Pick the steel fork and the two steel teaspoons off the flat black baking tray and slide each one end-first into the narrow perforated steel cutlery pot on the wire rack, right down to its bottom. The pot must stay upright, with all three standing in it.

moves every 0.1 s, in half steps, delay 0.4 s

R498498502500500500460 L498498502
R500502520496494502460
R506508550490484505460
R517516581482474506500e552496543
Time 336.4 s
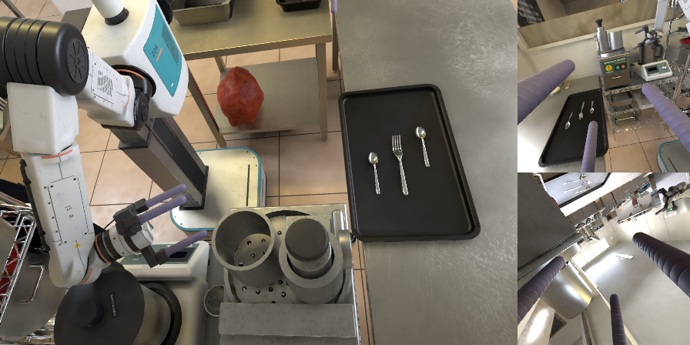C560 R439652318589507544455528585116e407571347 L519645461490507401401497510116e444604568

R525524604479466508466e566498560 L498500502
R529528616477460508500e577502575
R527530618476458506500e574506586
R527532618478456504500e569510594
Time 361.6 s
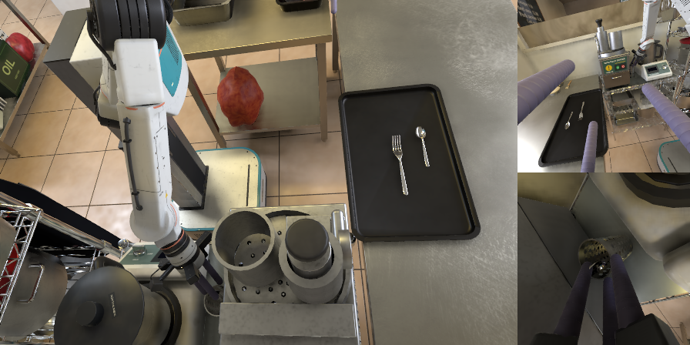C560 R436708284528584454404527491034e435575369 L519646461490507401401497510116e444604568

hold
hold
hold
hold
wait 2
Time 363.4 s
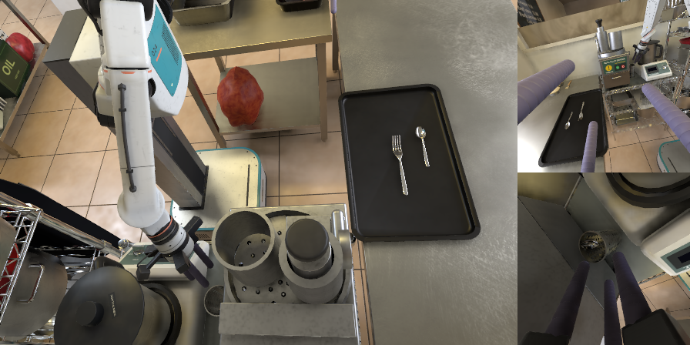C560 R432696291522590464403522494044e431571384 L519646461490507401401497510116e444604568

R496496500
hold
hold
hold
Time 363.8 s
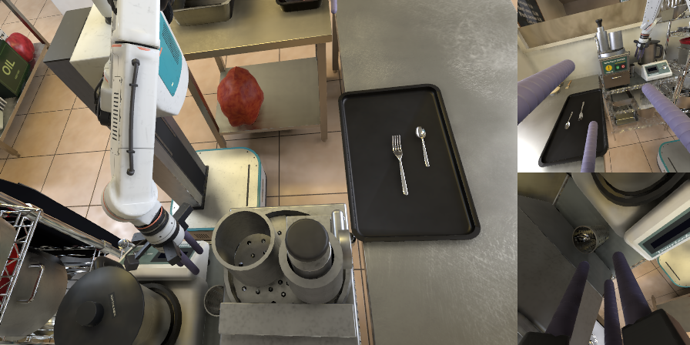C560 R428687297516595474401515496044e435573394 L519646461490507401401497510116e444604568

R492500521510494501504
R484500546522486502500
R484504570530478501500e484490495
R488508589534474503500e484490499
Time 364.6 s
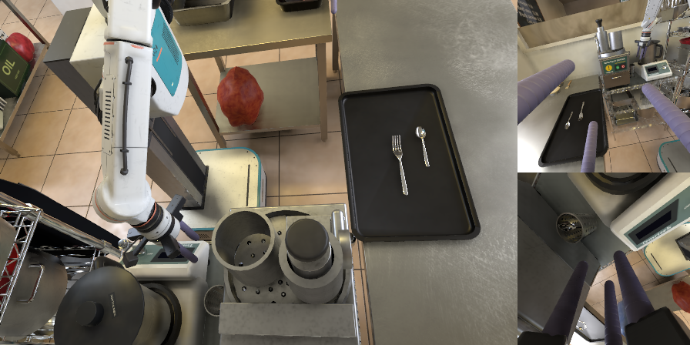C560 R426687307516598490402515488048e433571393 L519646461490507401401497510116e444604568

R545526620533466509500e514510521
R552526614531464513500e522516518
R557524601528464518500e528522518
R558520589524464520500e534526517
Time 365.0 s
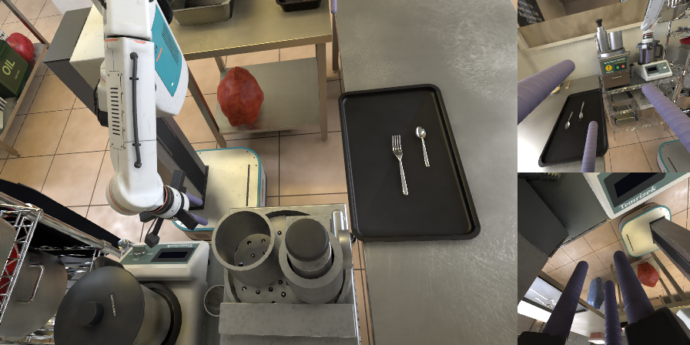C560 R428691332510597520406516470048e430570397 L519646461490507401401497510116e444604568

R557516577518462522500e528520503
R558512563514462523500e525514486
R563512551510462525500e529516469
R572510540506462526500
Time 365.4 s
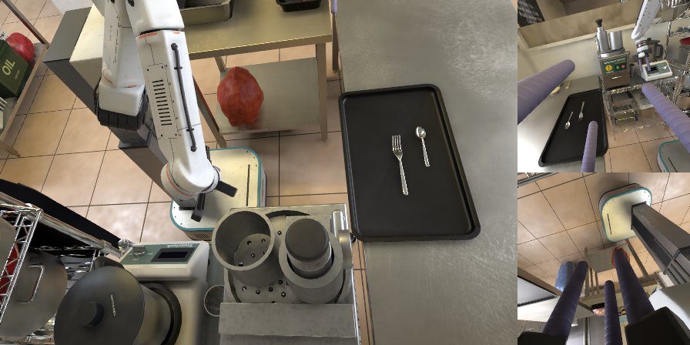C560 R440697356492591541415515449048e435574403 L519646461490507401401497510116e444604568

R581508529504462524500
R587510524502460524500
R588510520500460520500e565570504
R586510514498462518500e561574509
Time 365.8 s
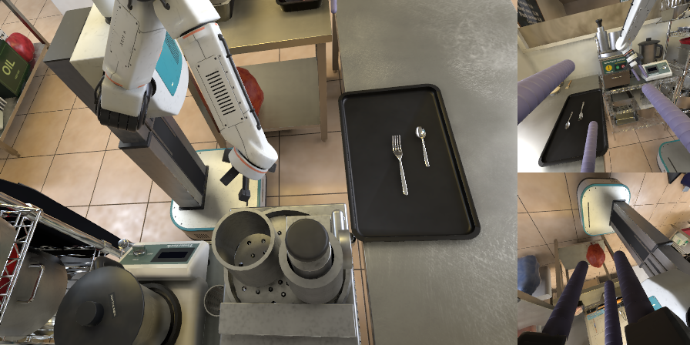C560 R453700370462582543431506428048e440578402 L519646461490507401401497510116e444604568

R583508513495460516500e554570497
R585508508495456512500e549566486
R585508506493456509500e544570496
R581508505493456507500e541576514
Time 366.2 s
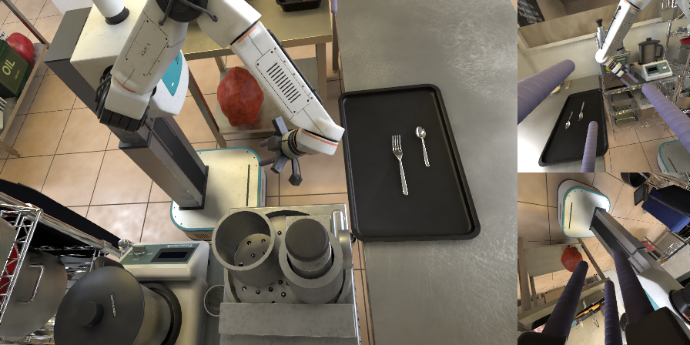C560 R472702376437572528456496410048e453590402 L519646461490507401401497510116e444604568

R577508505492454505500e536574519
R575508505492452503500e531568509
R573510505494452501500e525566510
R575510503496452498500
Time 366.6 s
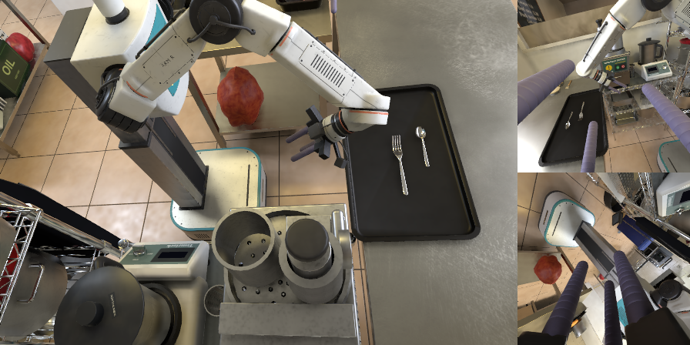C560 R492704378424565502488489401048e463604401 L519646461490507401401497510116e444604568

R577510503496452496500
R583512505495452494500
R587516506497452492500
R591518508499452490500
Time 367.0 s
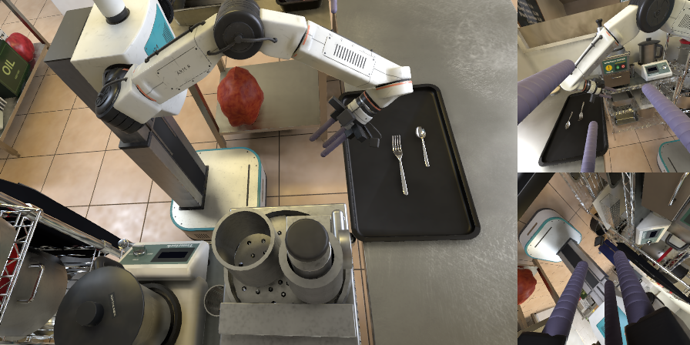C560 R509706379427562472523484404048e469618405 L519646461490507401401497510116e444604568

R593518510499452486500
R593518512499452484500
R594520518499452484500
R593522524498452482500
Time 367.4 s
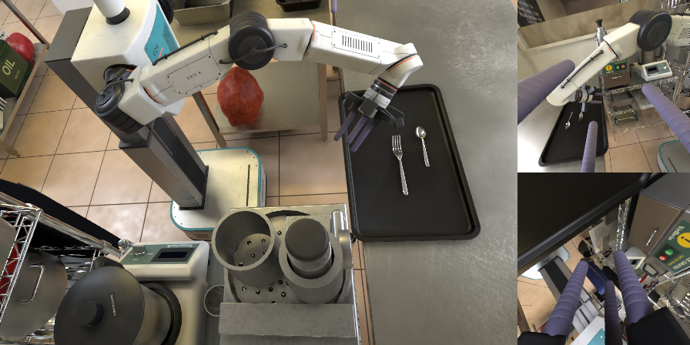C560 R528709381443563447554480419048e472631410 L519646461490507401401497510116e444604568

R591522530498452482500
R590522536498452482500
R584522541496452482500
R578518543496452482500
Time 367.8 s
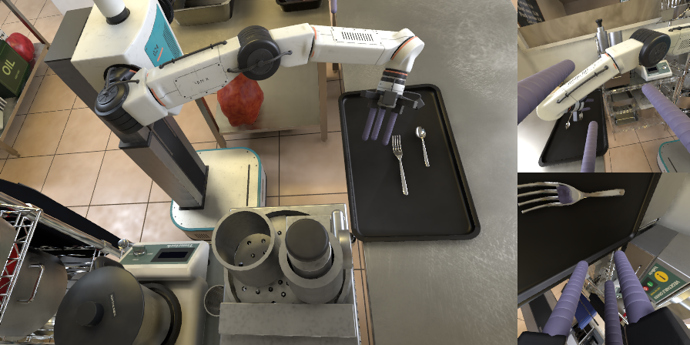C560 R550713384471566431577473442048e473644413 L519646461490507401401497510116e444604568

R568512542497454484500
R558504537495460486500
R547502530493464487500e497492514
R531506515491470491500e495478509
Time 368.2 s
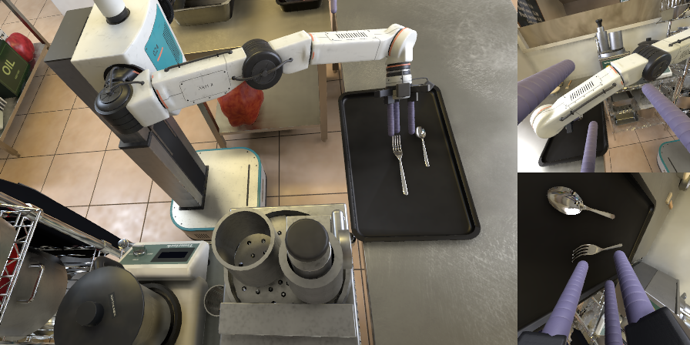C560 R569718392504567426588462471048e473655416 L519646461490507401401497510116e444604568

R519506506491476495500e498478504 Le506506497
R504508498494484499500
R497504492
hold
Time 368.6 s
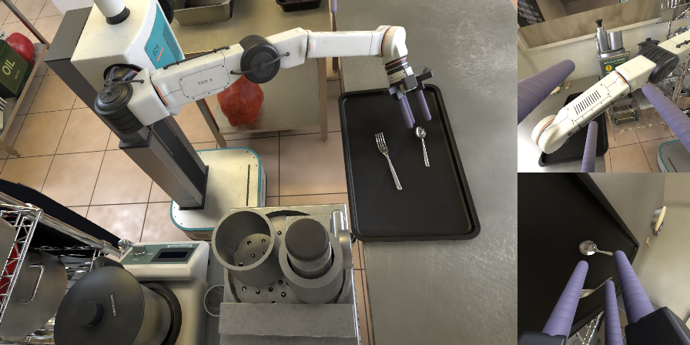C560 R583720401531562428588453498048e471654422 L519646461490507401401497510116e444604568

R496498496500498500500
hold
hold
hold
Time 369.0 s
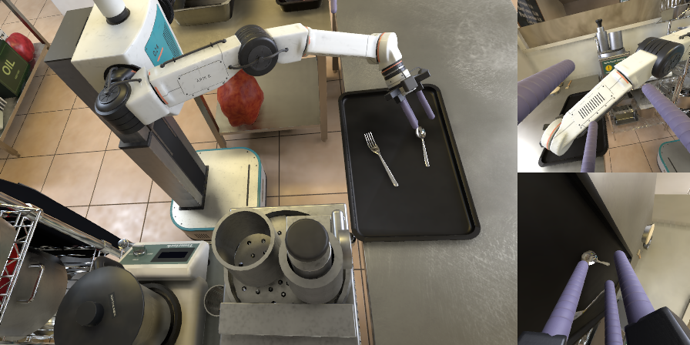C560 R586722401541558429587452511048e470649423 L519646461490507401401497510116e444605568

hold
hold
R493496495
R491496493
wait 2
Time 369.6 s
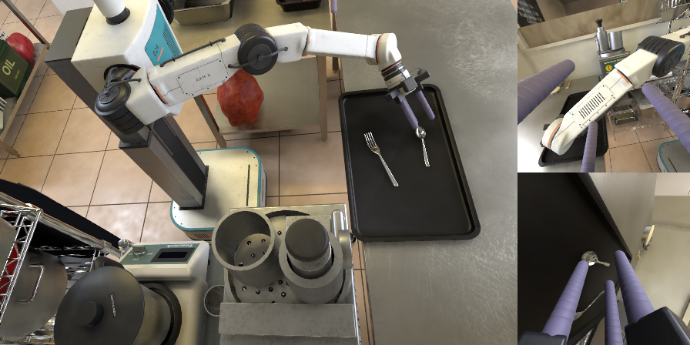C560 R586723401541558429587452512048e470648423 L519646461490507401401497510116e444605568

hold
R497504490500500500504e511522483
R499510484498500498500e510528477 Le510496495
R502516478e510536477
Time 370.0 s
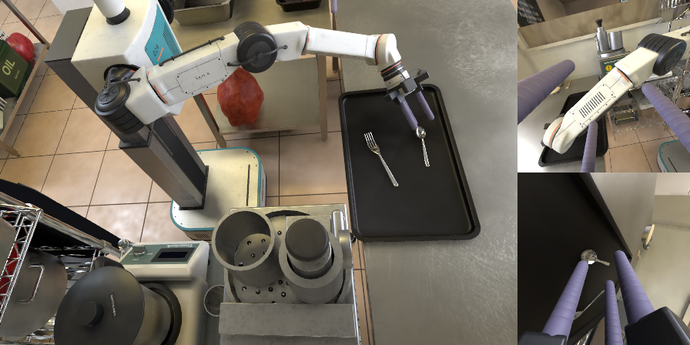C560 R585722401541558429587452512048e470646424 L519646461490507401401497510116e444605568

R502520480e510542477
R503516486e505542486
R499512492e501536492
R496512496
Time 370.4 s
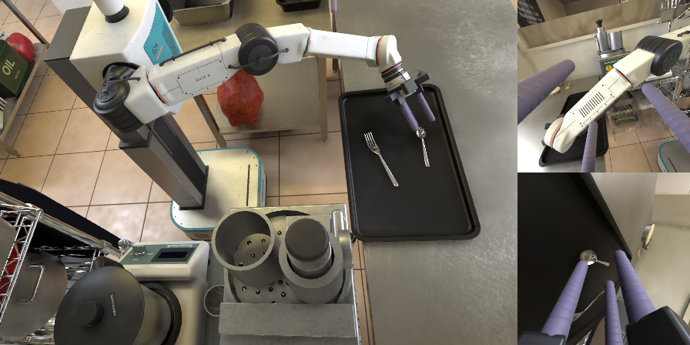C560 R586723399541557429587452512051e471648421 L519645461490507401401498510116e444603568

R496504496
R494504497
hold
hold
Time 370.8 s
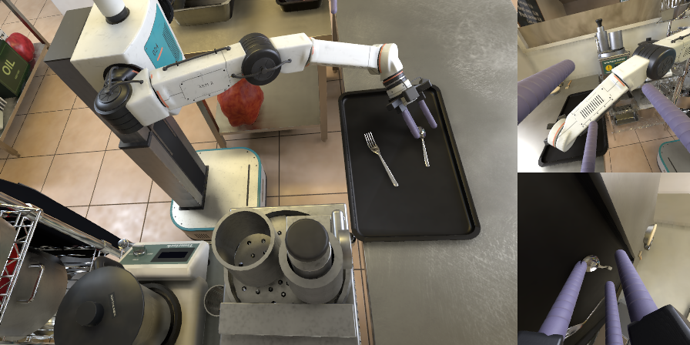C560 R587728396541557429587452512052e472653419 L519646461490507401401497510116e444604568

R494502499502500500496
hold
hold
R496502498
hold
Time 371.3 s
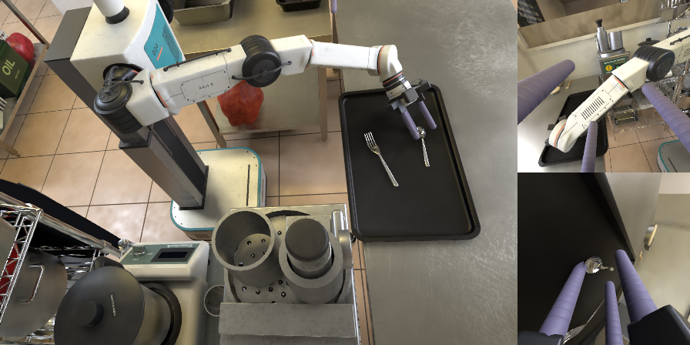C560 R587729396542556429587451512051e472654419 L519646461490507401401497510116e444604568

hold
hold
R496502498500500500484
hold
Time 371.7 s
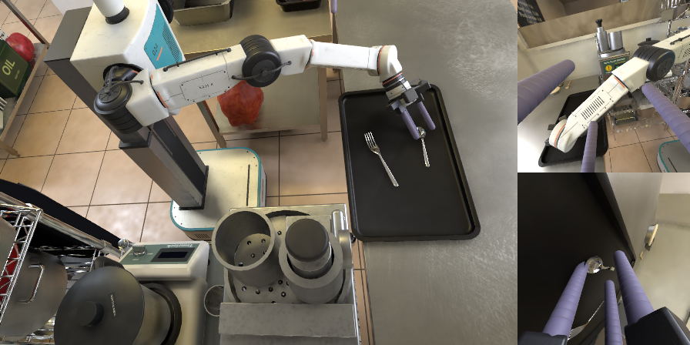C560 R587729396541557429587452512047e472654419 L519646461490507401401497510116e444604568

hold
hold
hold
hold
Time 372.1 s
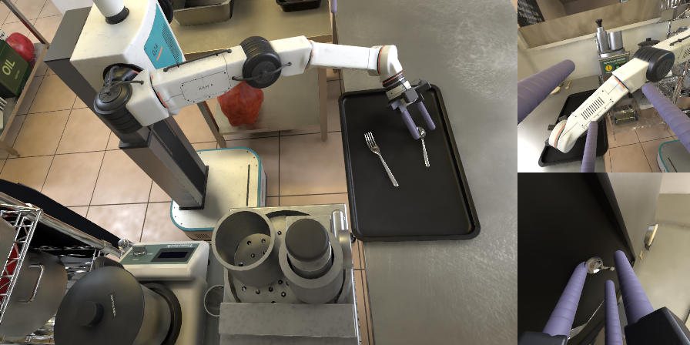C560 R587729396541556428587452512045e472655418 L519646461490507401401497510116e444604568

hold
hold
hold
hold
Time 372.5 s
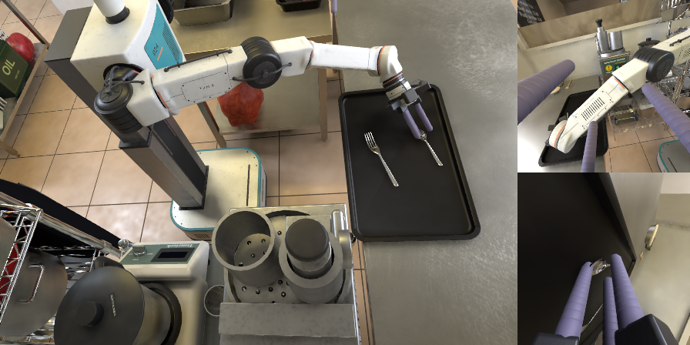C560 R587730397541557429587452512033e472655418 L519646461490507401401497510116e444604568

R494492497
R494486497
R494472497502502500500
R494458499
R494446497500506500500
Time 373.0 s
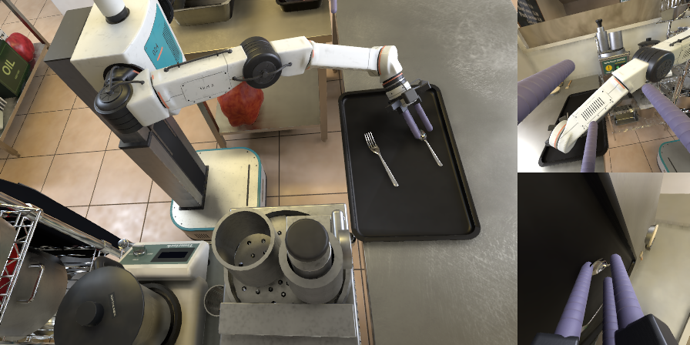C560 R587730396541557429587452512033e472655418 L519646461490507401401497510116e444604568

R492442497500512500500
R494450497500514500500
R494466497500512500500
R491484495500508500500e499584488
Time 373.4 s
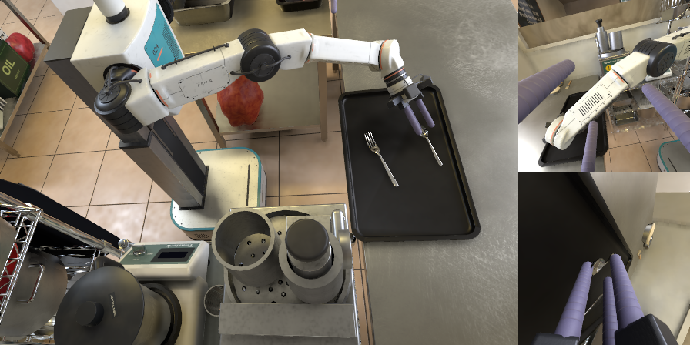C560 R587723396540557429587452511033e472650419 L519646461490507401401497510116e444604568

R489492493e497578492
R488496495500502498500e498546496
Re500518500
hold
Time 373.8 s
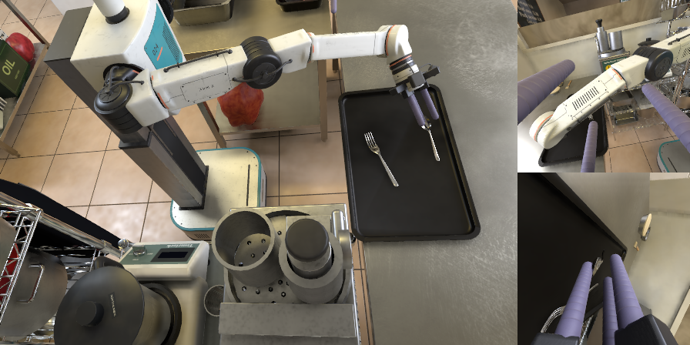C560 R587714396534557425588452502032e472655417 L519646461490507401401497510116e444604568

R490494497498500500497
R490496497498500500496
R490496497500500500508e500500496
Re498504498
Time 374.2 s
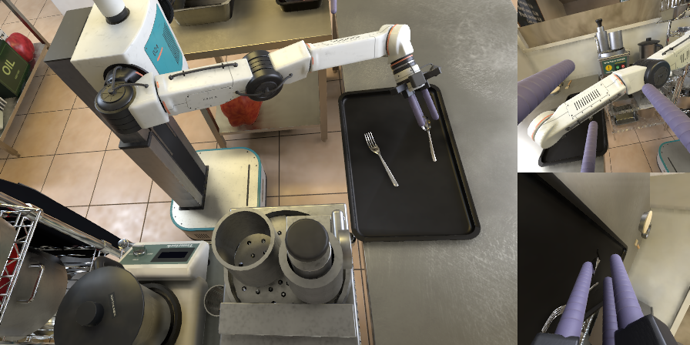C560 R587714396532557425587451501032e471665416 L519646461490507401401497510116e444604568

hold
hold
hold
hold
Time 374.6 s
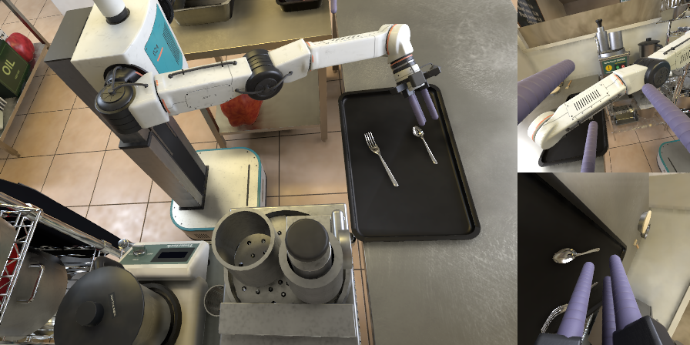C560 R587714396532557424587452501030e472664416 L519646461490507401401497510116e444604568

R490498497500500500485
R492506499500496502500e502464500
R488512499498492504500e505432506
R486512499498490504500
R486516501498490504500
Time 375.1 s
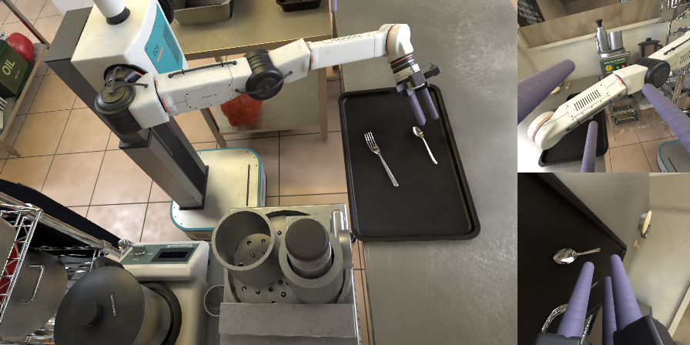C560 R587714396532557424588452501030e472664416 L519646461490507401401497510116e444604568

R488520501499490506500
R490520501499492506500
R492526501501492506500
R492536503499490506500
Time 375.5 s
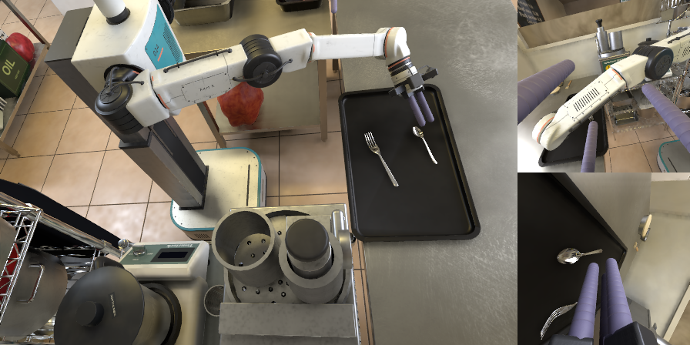C560 R586716397535556425588453506015e472652418 L519645461490507401401497510116e444604568

R492534501498492502500
R492526499e503526492
R496514496e505532486
R496508496
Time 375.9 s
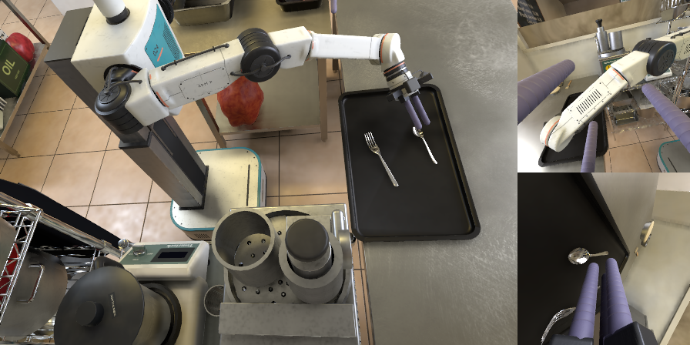C560 R585722397537557427590458513015e472649419 L519646461490507401401497510116e444604568

R496504498
R496500498
R496500496500496500500
R496498496500490500500
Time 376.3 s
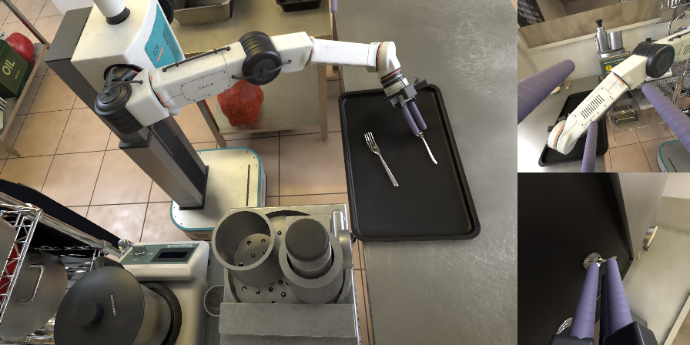C560 R585728398539557428590459516015e472652418 L519646461490507401401497510116e444604568

R496496498500486500500e503464492 Le510504495
R496496500500482500500
R498498498502482500500e504466482
R498498500502482500500
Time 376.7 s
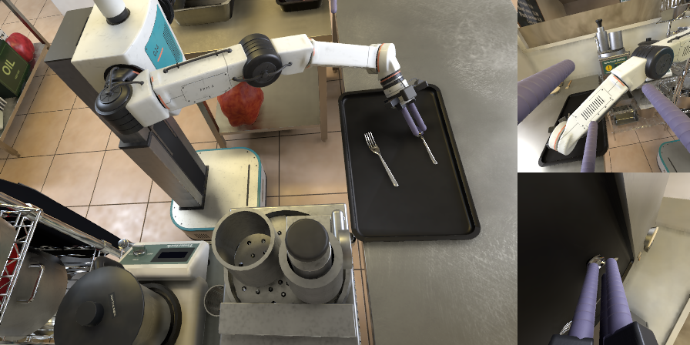C560 R585729398540557428590459517015e472652418 L519646461490507401401497510116e444604568

R498496498500484500500e503478484
R498496500500486500500
R498494498
R496490498e505502484
